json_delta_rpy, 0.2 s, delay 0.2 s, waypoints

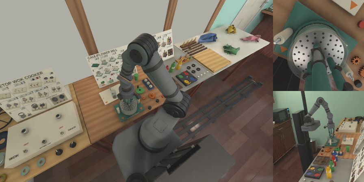R 374 -21 95, 0 0 -100, 96 -29 0, 40. Base. Head -31 55. Camera 1 132 837, 49 -29 -82, -52 -86 0

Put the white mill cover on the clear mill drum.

{"arm": {"position": {"x": 13.1, "y": 4.8, "z": 58.3}, "rotation": {"roll": -0.1, "pitch": 0.1, "yaw": -0.4}, "grip": 0.52}, "base": {"forward": 0.0, "left": 0.2, "turn_left": 0.0}, "head": {"pan": 0.1, "tilt": 0.0}}
